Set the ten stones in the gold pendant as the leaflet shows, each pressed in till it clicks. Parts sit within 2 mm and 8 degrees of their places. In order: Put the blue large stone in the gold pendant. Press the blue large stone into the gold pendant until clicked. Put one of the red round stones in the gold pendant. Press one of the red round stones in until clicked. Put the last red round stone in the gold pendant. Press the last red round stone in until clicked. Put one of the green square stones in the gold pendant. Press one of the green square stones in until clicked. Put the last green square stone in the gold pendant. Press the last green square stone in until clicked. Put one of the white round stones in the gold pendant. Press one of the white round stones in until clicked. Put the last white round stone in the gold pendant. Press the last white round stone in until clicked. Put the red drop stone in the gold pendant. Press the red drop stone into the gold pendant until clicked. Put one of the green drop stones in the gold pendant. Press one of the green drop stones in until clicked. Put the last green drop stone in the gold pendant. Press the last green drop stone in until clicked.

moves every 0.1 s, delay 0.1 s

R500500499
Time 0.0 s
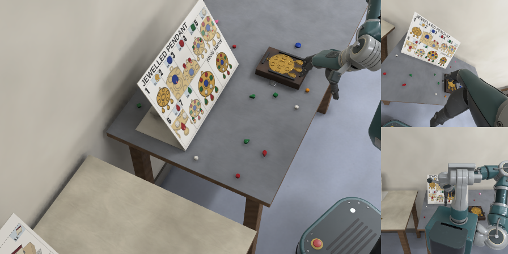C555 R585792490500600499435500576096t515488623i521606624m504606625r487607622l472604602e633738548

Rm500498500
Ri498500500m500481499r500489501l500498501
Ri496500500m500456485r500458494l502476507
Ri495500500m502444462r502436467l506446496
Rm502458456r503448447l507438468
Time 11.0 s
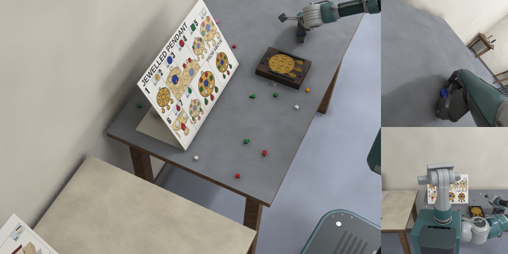C555 R598870616500600500507500600017t517525606i517569608m506544574r490540566l479539560e670788570

R500499499t500502500i500495500
Ri500495500
Rt500502500i500495500
Rt501503500i501495500
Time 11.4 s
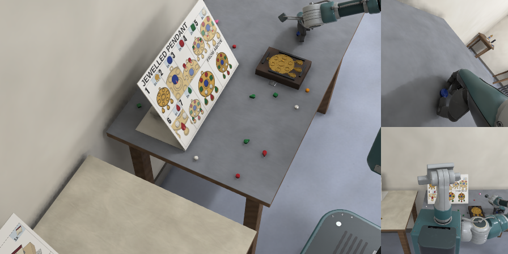C555 R598870616500600500507500600011t517528606i518564608m506544574r490540566l479539560e670788570

Rt500501500i500499500
Rt500501499i500498499m500500499r500500499
Rt500503498i501496497m500500497r500500497l501500497
hold
Rt501504498i501495498m500500497r500500497
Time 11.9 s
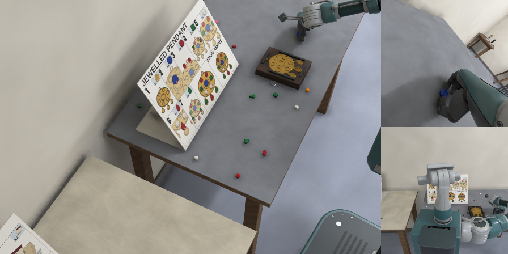C555 R598870616500600500507500600009t517529606i518562607m506544572r490540564l479539558e670788570

Rm500500497r500500497l501500497
Rt500503499m500500497
R500498499i501494498m500500497r500500497
R500493498m500500497r500500497l500500498
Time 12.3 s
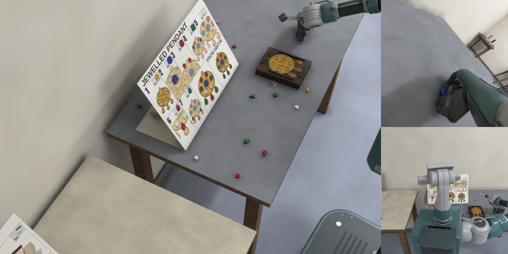C555 R598870616500600500507500600008t518530606i518562608m506544569r490540561l479539555e670788570

R500486497
R498479493m500500497r500501497l500501498
R494476487501499500500
R488475477501498500500
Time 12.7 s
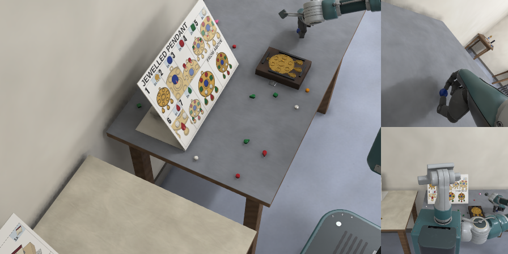C555 R597863615500600500507500600008t518530606i518562608m506544565r490540558l479540553e672787570

R483478467500497500500m500501498r500501499l500501499
R480482462500496500500e492493501
R479488460500496500500e487494502
R479493459499496500500r499501499l500501499e485496502
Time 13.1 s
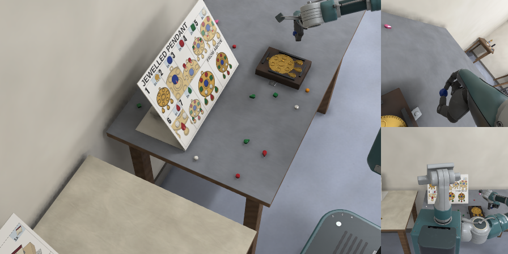C555 R591855602500600501503499600008t518530606i518562608m506545563r490541557l479541552e671784570

R479497458499496500500e483497502
R479500458500495500500e478498501
R479501459500496500500r500502499
R482505465500497500500
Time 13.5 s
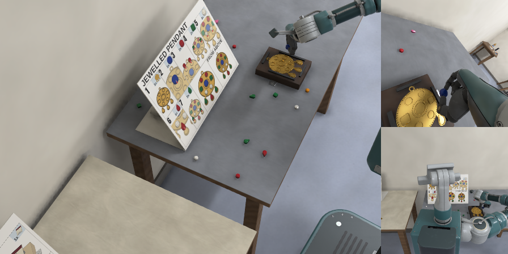C555 R581854582500600501495499600008t518530606i518562608m506545563r490542556l478542551e663782570

R486507473500497500500
R491508482
R495508489499499500500
R498505495
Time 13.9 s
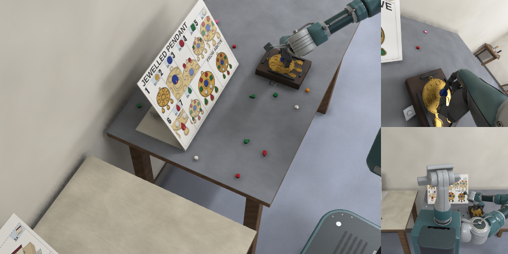C555 R576857572500600501492499600008t518530606i518562608m506545563r490543555l478542551e654783570

R500503498
hold
hold
hold
R500501502
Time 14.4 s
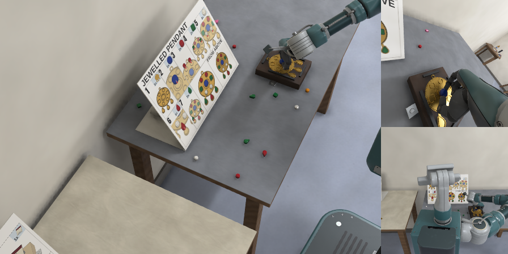C555 R576858571500600500492500600008t518530606i518562608m506545563r490543555l478542551e653784570

R500504504
R500505503
R500504500
R500503499
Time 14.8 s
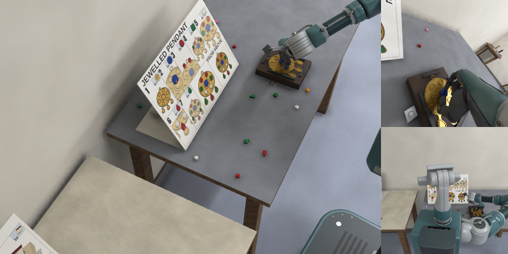C555 R576860573500600500492500600008t518530606i518562608m506545563r490543555l478542551e653785570

R500502499
R500501499
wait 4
Rt499501499i500497499
R500499498t499500500i500499500
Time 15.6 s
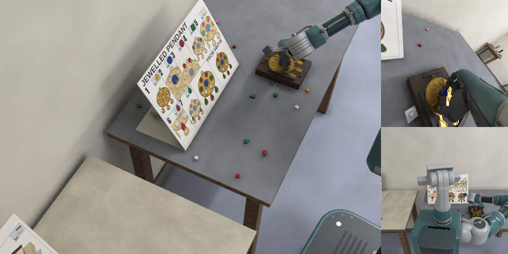C555 R575861573500600500492500600008t518530606i518562608m506545563r490543555l478542551e653786570

R500495498t500499500i500501500
R500492499t500498500i500502500
R500492499t500497500i500502500
R499495499t500497500i500502500e499495500
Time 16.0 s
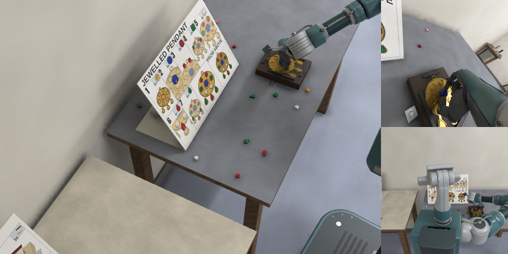C555 R575859573500600500492500600010t518529607i518564608m506545563r490543555l478542551e653785570

R499497499i500502500m500500501
Rt500500499m500499505r500499502l500499501
Rm500500506r500498506l501498505
Rt500501500m500500506r500496506l500498504
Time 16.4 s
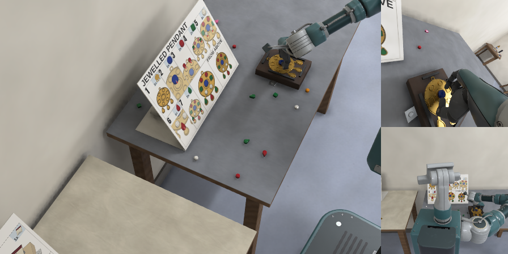C555 R575858573500600500492500600014t518526607i518566608m506544565r490543556l478542551e653784570

Rt500503500i500496499m500500507r500498509l501498508
R500499499t500505500i500494499
hold
Rt500503500i501495500
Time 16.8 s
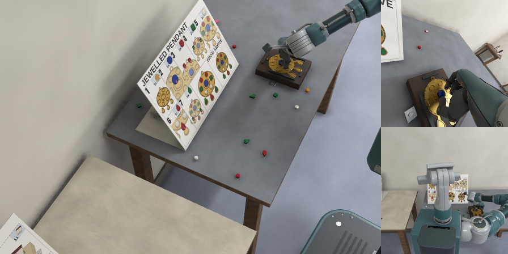C555 R575858573500600500492500600010t518529606i518563608m506544573r490540565l479539559e653784570

Rt500502500i501495500
Rt500502500i501495500
Rt500503500i500495500
Rt500503500i500495500
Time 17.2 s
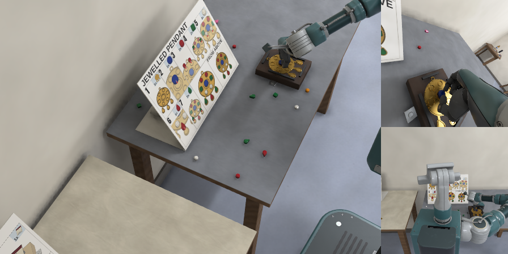C555 R575858573500600500492500600003t518533606i519557608m506544574r490540566l479539560e653784570

Rt500503500i500495500
Rt500503500
Rt500504500
hold
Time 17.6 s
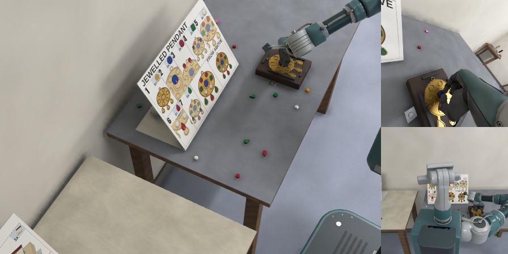C555 R575858573500600500492500600000t518536606i519552608m506544574r490540566l479539560e653784570

Rt500504500
R500502499t500504500
R500504499t500500499
R500505498t500502498i501497498m500500499r500500498l500501499
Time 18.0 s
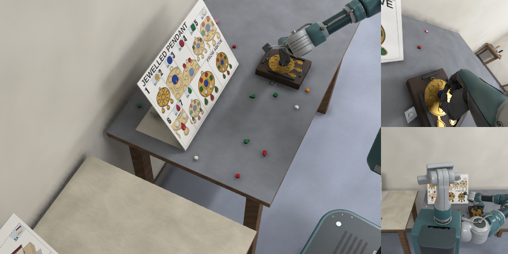C555 R575859573500600500492500600000t518540607i519552608m506544574r490540566l479539560e653784570

R500506498t501504497i501495497m500500497r500500497l500500498
R501507498t501510494i502490494l501500497
R501508498t502515491i503486491m500500497r500500497l501500497
R501509498m500500497r500500497
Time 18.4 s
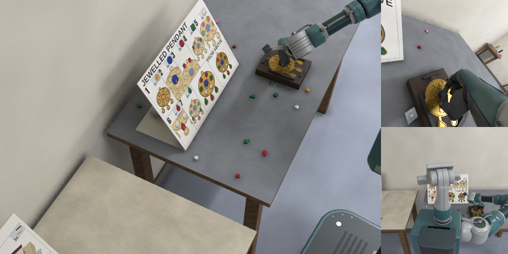C555 R575859573499600500492500600000t517540605i520551606m506544572r490540564l479539558e653784570

R501509498m500500497r500500497l500500497
Ri503487492m500500497r500500497l500500498
Rm500500497r500500497l500500498
Rm500500497r500501497l500501498
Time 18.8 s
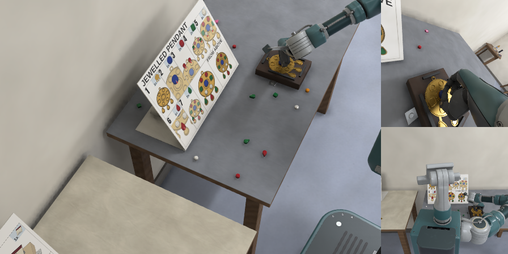C555 R575860573499600500492499600000t517540605i520550606m507544568r490540561l479539555e653785570

Rm500500497l500501498
Rt503514492
R501502498t501508496i501494496m500500501r500500501l501500501
R500495496500499499500t500496500i499507500m500498504r500499504l501498503
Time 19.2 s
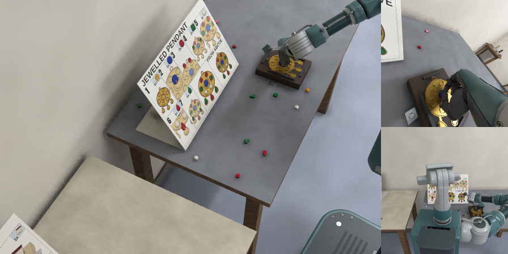C555 R575860573499600500492499600000t517540605i520551606m507544565r490541558l479540552e653785570

R496487487500496499500t500487501i498516501m500499509l500499506
R491482475500493500500t499486502i496517502r500500507
R485484462500489500500r499501504e484491498
R480489454500486500500t500495501r500501503l500500502e477492497
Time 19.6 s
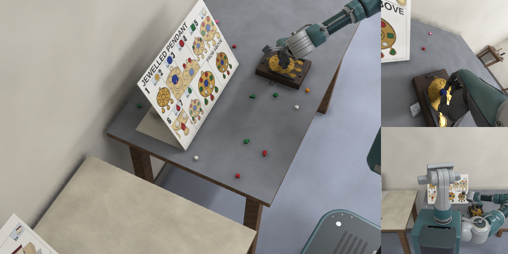C555 R573856568499600500486500599008t517531606i518564607m507543572r490540563l479539558e652783570

R478493450500485500500i500501500r500500501e473495496
R478495450500484500500r500500501e470498494
R478496450500484500500e467498492
R478498449500484500500e465499490
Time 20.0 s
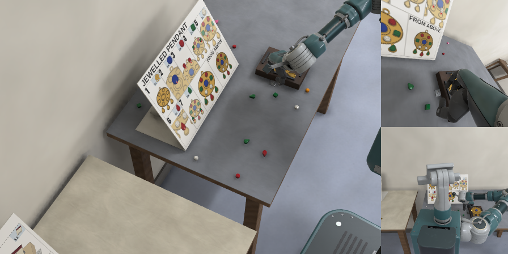C555 R564852547500600500464500593015t517526607i517568608m507543574r490540566l478539559e640780568

R478499449500484500500e465499489
R478499449500484500500e465501487
R478500450500485500500e465502485
R478502450499485500500e466503484
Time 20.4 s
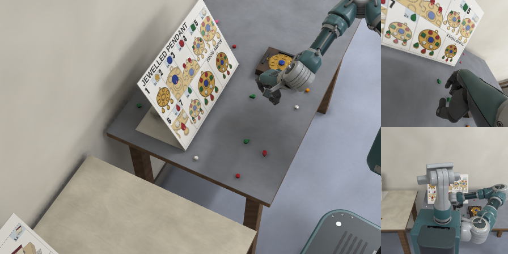C555 R555851525500600501443499582015t517526607i517568608m507543574r490540566l478539559e624780562

R478502450499484500500e467503482
R478503450500484500500e467503480
R478505450500484500500e468505478
R478505449500484501500e469505476
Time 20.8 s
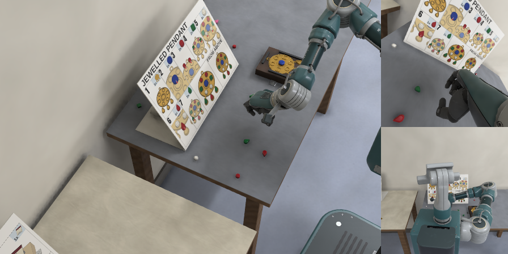C555 R546853503500600500425500566015t517526607i517568608m507543574r490540566l478539559e609781552

R478507450500485501500e470506474
R478508450500485500500e471506472
R479511451500485500500e474511472
R480513453499485501500e477512472
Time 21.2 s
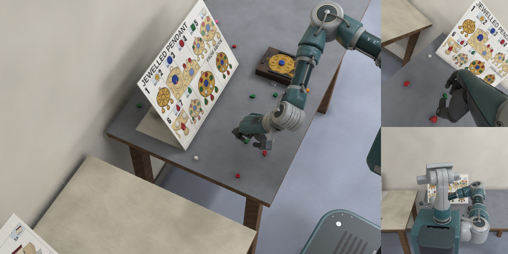C555 R537856481500600501412500547015t517526607i517568608m507543574r490540566l478539559e595783540

R483515461499488501500
R487515470500491501500
R493515481500494500500e494522490
R497511491500497500500e500524498
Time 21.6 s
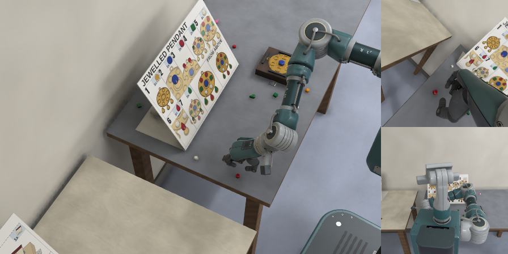C555 R530862463500600500405500530015t517526607i517568608m507543574r490540566l478539559e587789528

R499507497e502519501
R500503499e502513501
R500502499e503510503
Re502509501
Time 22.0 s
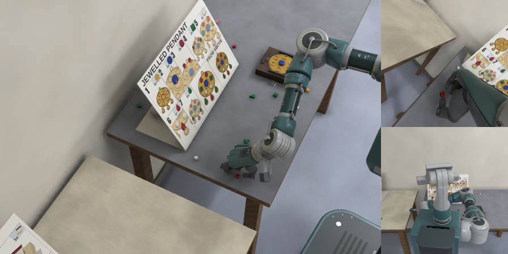C555 R529866461500600500404500527015t517526607i517568608m507543574r490540566l478539559e587797527

hold
hold
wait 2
R501500500
hold
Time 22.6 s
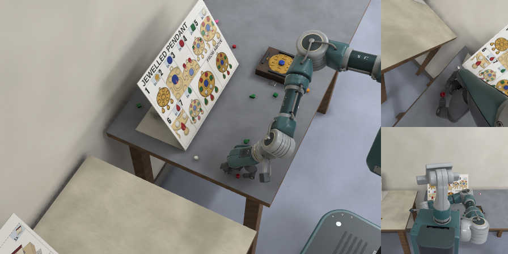C555 R529866461500600500404500527015t517526607i517568608m507543574r490540566l478539559e587799527

hold
R501500499
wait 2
R499503502
R498505504
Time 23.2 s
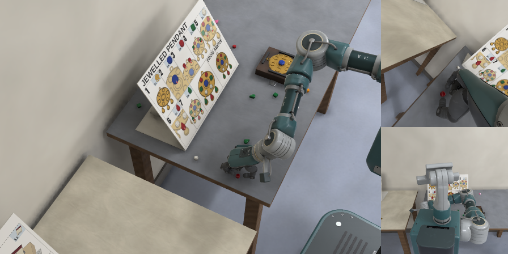C555 R529866461500600500404500527015t517526607i517568608m507543574r490540566l478539559e588799528

R499507503
R501509500
R501507499
R500504499
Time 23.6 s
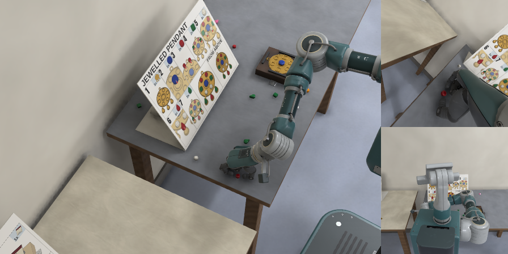C555 R529870462500600500404500527015t517526607i517568608m507543574r490540566l478539559e588801528

hold
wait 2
Rt500505500i500496501
R500499499
Ri500496501
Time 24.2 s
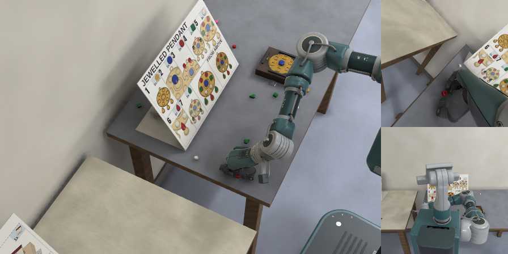C555 R529870462500600500404500527014t517526607i517567607m507543574r490540566l478539559e588802528

R501500499i500495500
Rt500501500i501495500
Rt500502500i501495500
Rt500503500i500495500
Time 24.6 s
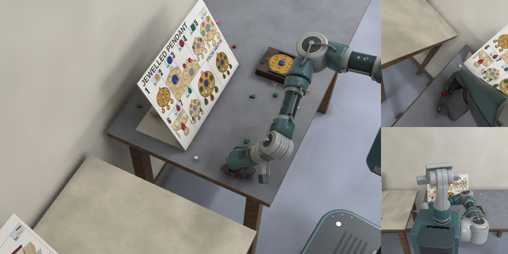C555 R529870462500600500404500527006t517531607i518561608m507543574r490540566l478539559e588801528

Rt500503500i500495500
Rt500500499i500499499
Rt501502498i501497498m500500499r500500498l500500499
Rt501504497i501496497m500500497r500500497l501500497
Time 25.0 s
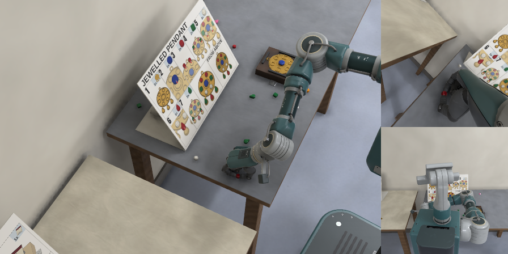C555 R529870462500600500404500527004t517532607i518558608m507543574r490540566l478539559e588801528

hold
Rt500504498i501495498m500500497r500500497l501501497
Rt500503499m500500497r500500497l501501497
Rm500500497
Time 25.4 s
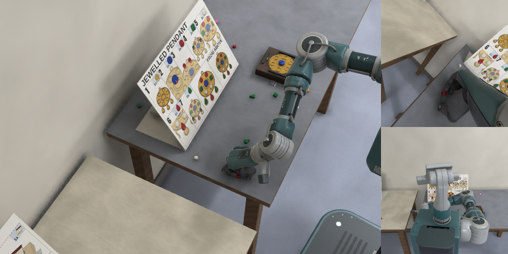C555 R529870462500600500404500527002t518534606i519558608m507543571r490540563l479539557e588802528

R500499500m500500497r500500497l500500498
R501493500
R501487501m500500497r500501497l500500498
R504481509500499500500
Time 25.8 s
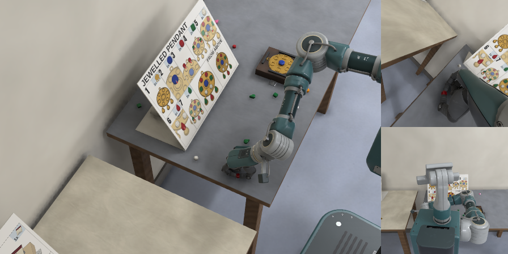C555 R529869462500600500404500527002t518534606i519558608m507543567r490540559l479540554e588801528

R509479518500498500500
R513479531500497500500m500501498r500501498l500501499e521482530
R517482540500497500500e529481536
R519486544500497500500
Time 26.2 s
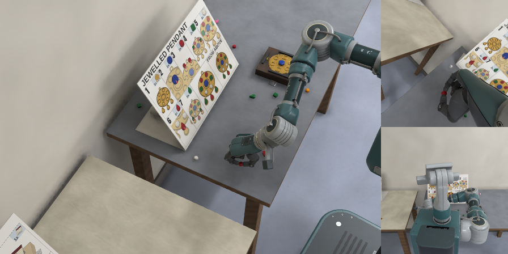C555 R532860470500600500403500525002t518534606i519558608m507543565r490541557l479540552e593795537

R519489545500497500500m500501499r499501499l500501499
R519490545500496499500
R519492545500496499500e544489531
R518494545500497500500e546490527
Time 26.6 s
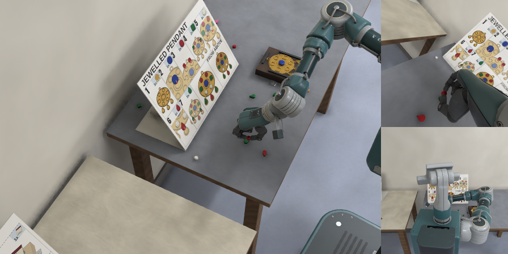C555 R539855491500600500402500520003t518534606i519558608m507545563r490542556l478541551e610790554

R519495545500497500500
R519496546500497499500
R519497546500496499500
R518498545500496500500e546492512
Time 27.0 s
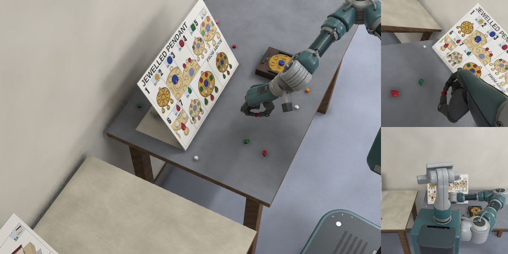C555 R547853512500600500401500515003t518534606i519558608m507545563r490542556l478542551e630786565

R519498545500497500500
R519498546500497500500
R519499546500497500500
R518500546500497500500
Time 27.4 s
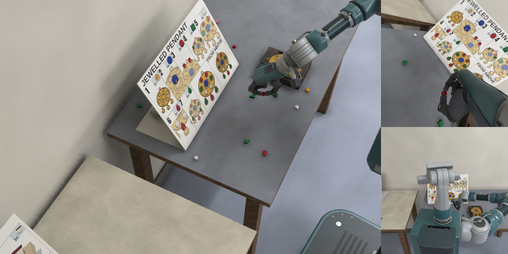C555 R553852530500600500401500510003t518534606i519558608m507545563r490542556l478542551e649784570

R518501546500496500500
R519502545500496500500
R519503545500496500500
R518505546501496499500
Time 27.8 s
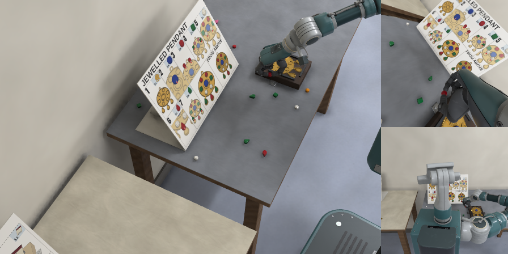C555 R561852554499600500400499504003t518534606i519558608m507545563r490542556l478542551e664785570

R518506545501497499500
R515507537500497500500
R512507528
R508507519501498500500
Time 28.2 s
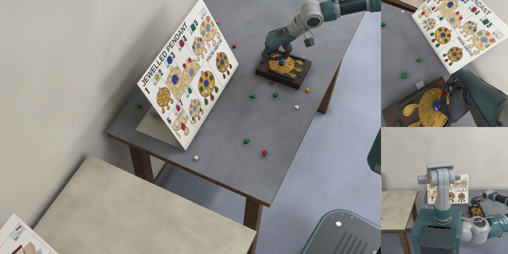C555 R568855572500600500400500500003t518534606i519558608m507545563r490542556l478542551e672787570

R505507511
R502505504
Re499497501
R500500498
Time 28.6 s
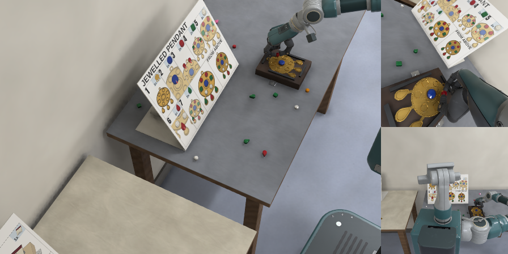C555 R571858580500600500400500497003t518534606i519558608m507545563r490542556l478542551e672788570

hold
hold
hold
Rt499503499i501494497r500501500
